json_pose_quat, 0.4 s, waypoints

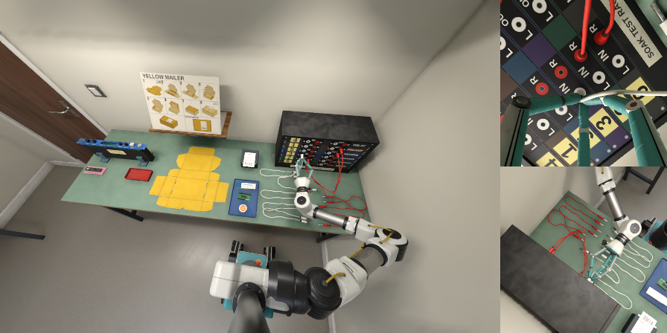R 667 -222 989, 99 0 -12, -4 94 -34, 0, tips 0 -11 199, 4 2 199, -3 3 200. Base. Camera 65 -1 1862, 50 9 -86, 16 -99 -1
{"arm": {"position": [0.667, -0.222, 0.989], "rotation": [0.654, -0.131, 0.736, -0.116], "gripper": 0.000, "thumb": [0.000, -0.011, 0.199], "index": [0.004, 0.002, 0.199], "middle": [-0.003, 0.003, 0.200]}, "base": [0.000, 0.000, 0.000]}

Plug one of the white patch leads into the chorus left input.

{"arm": {"position": [0.654, -0.218, 0.995], "rotation": [0.625, -0.126, 0.761, -0.121], "gripper": 0.014, "thumb": [0.000, -0.014, 0.200], "index": [0.012, 0.008, 0.199], "middle": [-0.012, 0.007, 0.200]}, "base": [0.000, 0.000, 0.001]}
